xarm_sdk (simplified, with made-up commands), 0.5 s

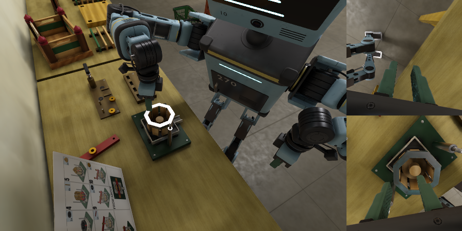R 443 -208 1040, 1 -1 -100, -84 -54 0, 42. L 341 257 982, 0 0 -100, 99 -11 0, 24. Base. Camera 774 129 1566, -50 -35 -79, -60 80 3
right.set_servo_cartesian([442.8, -207.6, 1039.9, -179.9, -0.8, -57.3])
right.set_gripper_position(328)
left.set_servo_cartesian([340.8, 257.0, 981.6, -179.9, 0.2, 83.7])
left.set_gripper_position(187)
base.move(0.0, 0.0, 0.0)

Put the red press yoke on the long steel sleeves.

right.set_servo_cartesian([477.6, -227.1, 1017.1, -179.5, -0.4, -77.5])
right.set_gripper_position(464)
left.set_servo_cartesian([341.0, 256.9, 981.6, -179.9, 0.2, 83.7])
